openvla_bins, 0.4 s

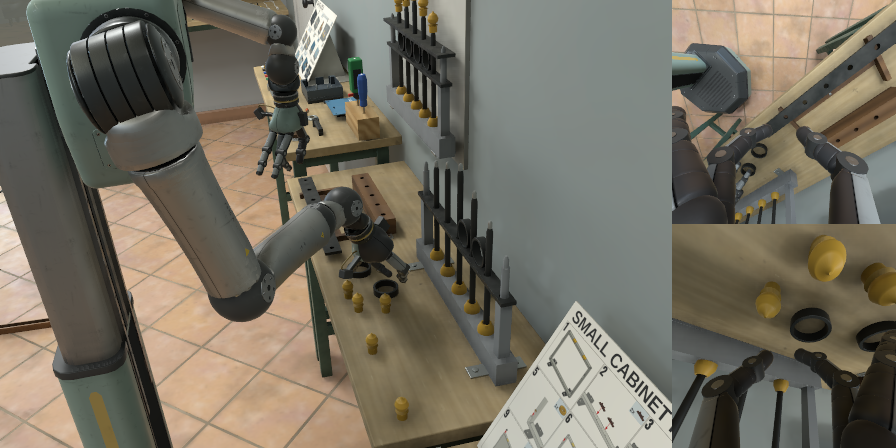R 125 108 1400, 48 61 63, -68 -19 70, 24, tips 0 -22 145, 23 103 129, 0 20 146, -23 103 129. L -104 -154 1594, 8 87 48, 55 -44 71, 27, tips 0 24 145, 23 -102 129, 0 -22 147, -23 -102 129. Base. Camera 1618, -8 -87 -48

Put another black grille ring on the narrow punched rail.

124 133 137 134 128 149 48 128 128 128 128 128 128 128 128 128 128 128 128 128 128 128 128 128 128 56 128 128 128 128 128 128 128 128 128 128 128 128 128 128 128
